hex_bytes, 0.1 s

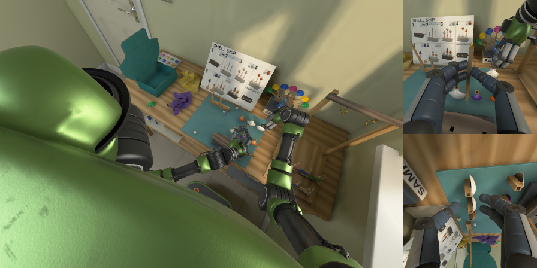R 375 726 430, -26 95 20, -54 3 -84, 35, tips 0 -27 145, 12 25 146, -12 25 147. L 221 660 345, 43 15 89, 89 12 -44, 1, tips 0 9 144, 12 -10 146, -12 -10 146. Base. Camera 1611, 0 90 44, 100 0 0

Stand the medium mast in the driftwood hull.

800800800800800800B898008008008008008008008008007EB87B7598077F3838FFF800800800800800800800800800800800800
